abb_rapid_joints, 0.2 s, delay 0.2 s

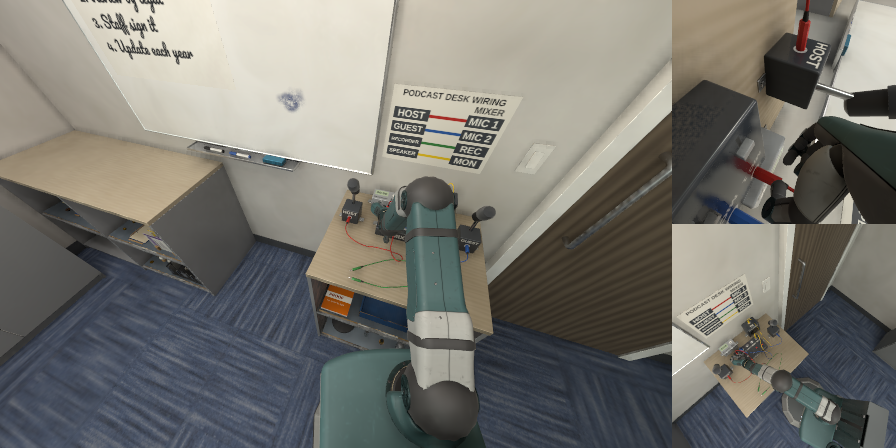R joints 4 55 97 -41 -73, 762 -75 80, 64 -62 -45, 69 72 -1, 13, tips 17 27 106, 17 66 108, 6 43 74. Torso joints 659. Base. Camera 19 172 790, 68 -1 -74, -2 -100 0
MoveAbsJ [3.8,55.1,97.4,-41.1,-73.4], vmax, fine, tool0;
g_MoveTo 12.7;
Set_thumb [17.0,27.2,106.3];
Set_index [17.5,66.4,108.1];
Set_middle [6.5,43.4,73.6];
Set_torso [659.0];
Set_base [0.0,0.0,0.0];

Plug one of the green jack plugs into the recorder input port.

MoveAbsJ [3.5,54.1,98.7,-41.4,-73.3], vmax, fine, tool0;
g_MoveTo 12.5;
Set_thumb [16.9,27.3,106.3];
Set_index [17.5,66.3,108.1];
Set_middle [6.5,43.5,73.7];
Set_base [-0.1,0.0,0.0];
